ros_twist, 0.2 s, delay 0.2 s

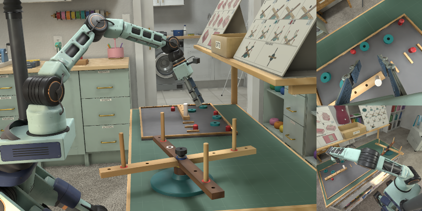R 636 320 838, 42 -15 -90, -33 -94 1, 57. Base. Camera 336 -1324 1204, 7 97 -22, 100 -8 -4

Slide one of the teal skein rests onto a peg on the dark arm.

twist: {linear: {x: -0.029, y: 0.229, z: -0.069}, angular: {x: 0.00, y: 0.14, z: 0.50}}
gripper: {position: 0.057}
cmd_vel: {linear: {x: 0.000, y: 0.000}, angular: {z: 0.00}}
